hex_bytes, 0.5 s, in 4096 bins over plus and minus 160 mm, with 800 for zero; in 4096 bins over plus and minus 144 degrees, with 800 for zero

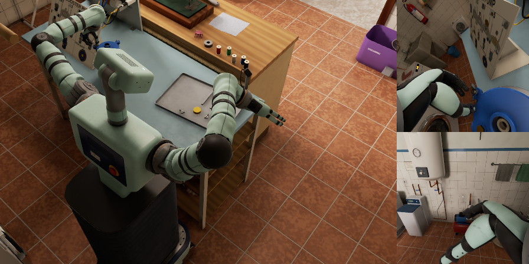R 259 959 840, 58 71 40, 59 -2 -81, 81, tips 13 -10 103, 18 89 104, 3 90 105. L -501 1189 1480, 16 98 -6, 93 -17 -32, 25, tips 12 -20 105, 20 -58 105, 6 -58 105. Base. Camera 1438, 1 79 62, 100 -1 0

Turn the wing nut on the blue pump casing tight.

7F68057ED80080080000080080080080080080080080080086877C8137FB774B28B14800800800800800800800800800800800800
